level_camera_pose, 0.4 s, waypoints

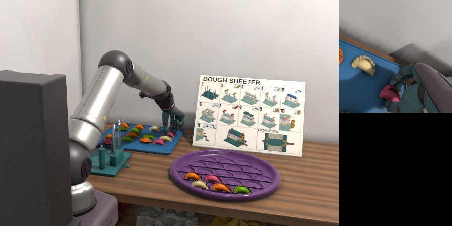R 19 526 1515, 0 100 0, 51 0 86, 30, tips 15 23 125, 24 68 126, 6 67 126, -10 40 66, -21 39 60. Base. Camera 547, 1 28 96, 100 -3 0
R505631629500600500551500586030t500500500i500500500m500500500r500500500l500500500 B500500500

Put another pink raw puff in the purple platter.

R505626627500600500550500586013t501507499i499498499m500499500r500500496l500501496 B500501500
